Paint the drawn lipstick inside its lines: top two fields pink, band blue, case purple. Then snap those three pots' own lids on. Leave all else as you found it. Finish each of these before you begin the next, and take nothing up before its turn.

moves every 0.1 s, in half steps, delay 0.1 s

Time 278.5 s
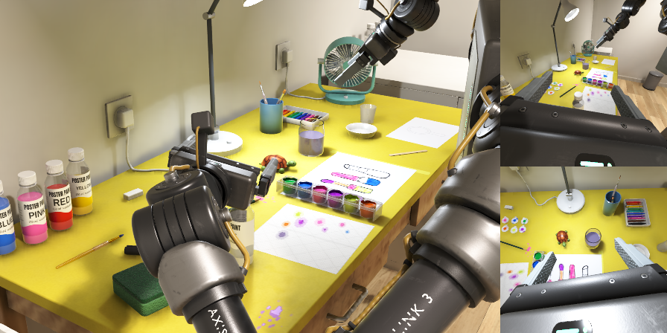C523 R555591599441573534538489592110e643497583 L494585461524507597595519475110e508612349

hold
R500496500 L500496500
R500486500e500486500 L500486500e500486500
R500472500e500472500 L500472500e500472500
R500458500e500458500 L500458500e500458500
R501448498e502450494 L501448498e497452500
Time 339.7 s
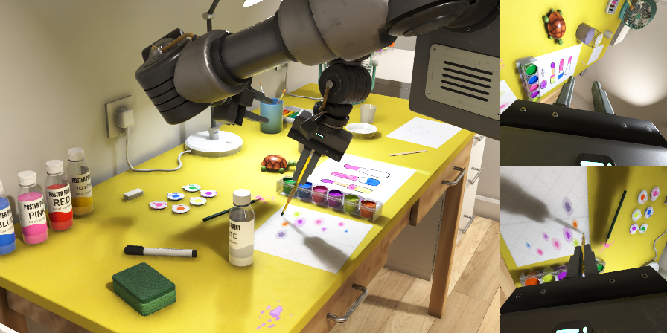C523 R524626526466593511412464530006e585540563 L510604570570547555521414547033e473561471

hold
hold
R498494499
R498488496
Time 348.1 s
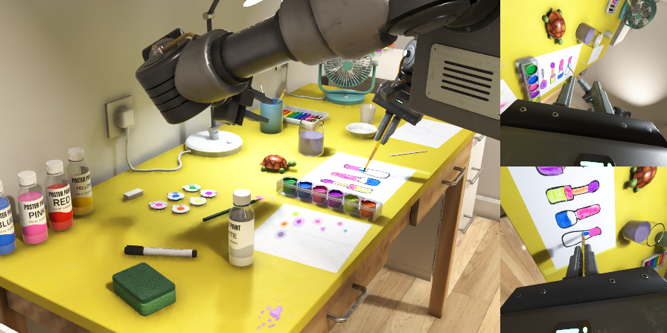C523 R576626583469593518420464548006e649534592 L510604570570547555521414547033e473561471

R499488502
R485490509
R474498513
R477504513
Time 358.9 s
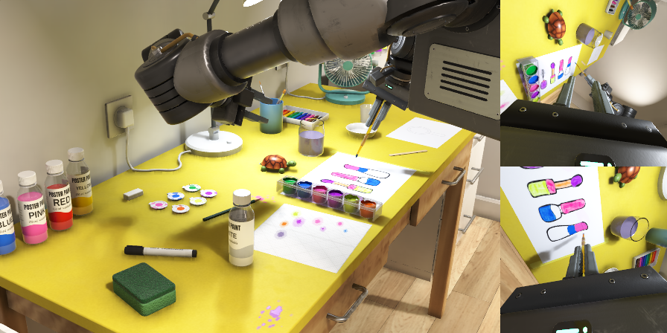C523 R572621592470594518420465548006e647530593 L509604570570547554521414547033e473561471

hold
R480470515
R462440531e470454502
R442420548
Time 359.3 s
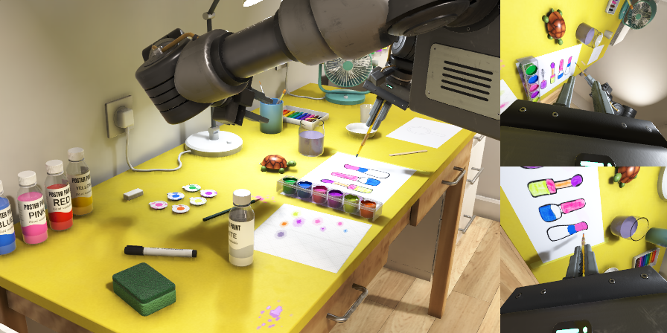C523 R571620593470594518420465548006e647529593 L510604570570547555521414547033e473561471

R436428552
R428436555
R430448557
R430460557
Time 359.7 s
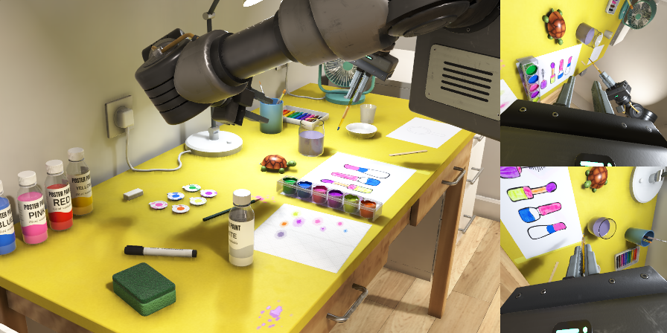C523 R559605603470594518420465548006e637519592 L510604569570547555521414547033e473561471

R434472555
R447488545
R462508531
R482546516
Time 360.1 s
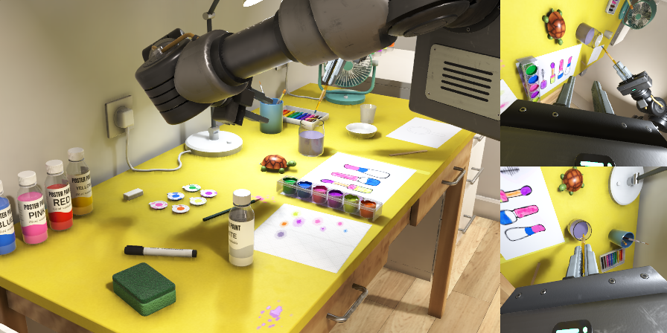C523 R546599613470594517420466548006e624517589 L510604570570547555521414547033e473561471

R495580506
R503604500
R501600498
R501568498
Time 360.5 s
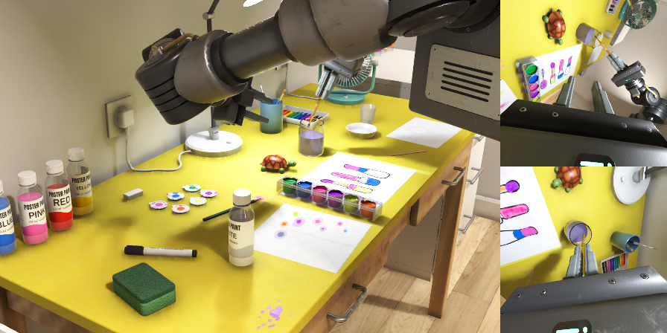C523 R544612615470594518420466548006e620525588 L510604570570547555521414547033e473561471

hold
R500500500
hold
hold
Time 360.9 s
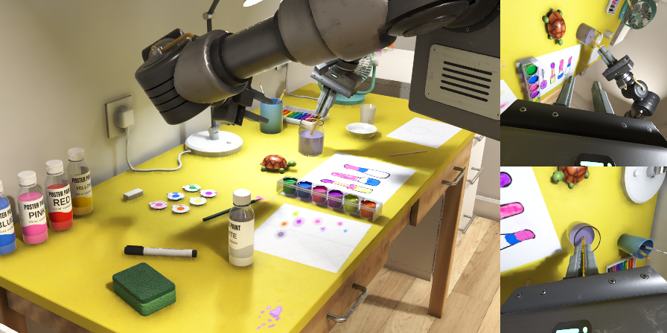C523 R544621615470594518420465548006e619531587 L509604570570547555521414547033e473561471

R490500484
R481500472
R486504492
R500506526
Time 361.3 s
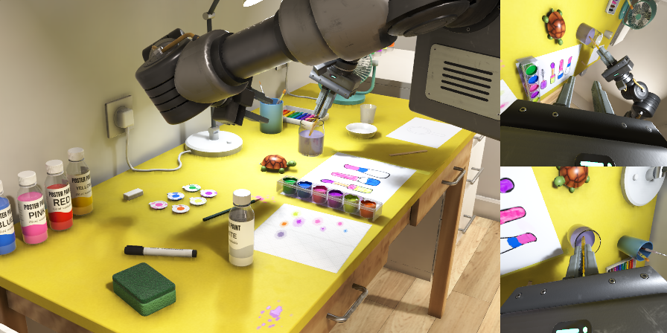C523 R542621613470594518420465548006e618531586 L510604570570547554521414547033e473561471

R522502543
R533496536
R526498503
R505502468
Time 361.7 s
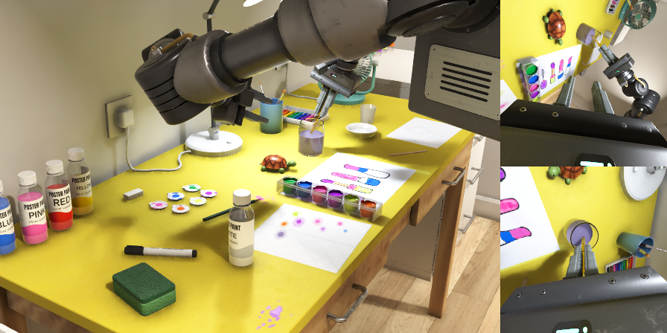C523 R545621618470594518420465548006e619531587 L509604570570547554521414547033e473561471

R479500453
R466494463
R474498497
R498504532
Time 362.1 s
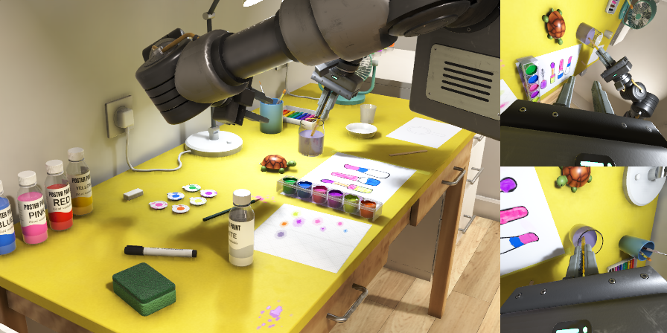C523 R543621612470594518420465548006e618531587 L510604570570547555521414547033e473561471

R522504546
R534496537
R525496504
R503502467
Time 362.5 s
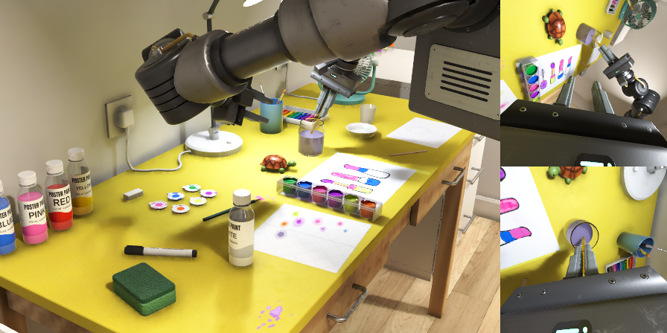C523 R545622619470594518420465548006e619531587 L510604570570547554521414547033e473561471

R477502451
R466496463
R476498499
R498504532
